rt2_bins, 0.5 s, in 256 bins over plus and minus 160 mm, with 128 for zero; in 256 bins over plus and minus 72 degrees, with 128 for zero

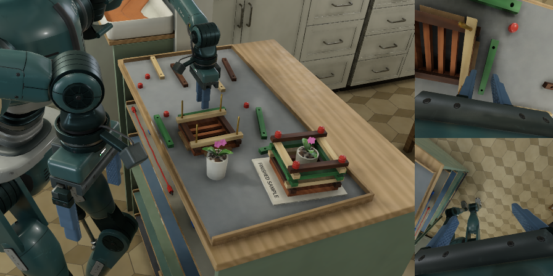R 366 -311 290, 0 0 -100, 0 -100 0, 110. L 323 344 69, 0 0 -100, -64 77 0, 31. Base. Camera 651 -709 781, -22 76 -61, 95 31 5

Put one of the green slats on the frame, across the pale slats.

0 128 128 128 128 128 128 0 126 134 114 128 128 128 184 128 128 128
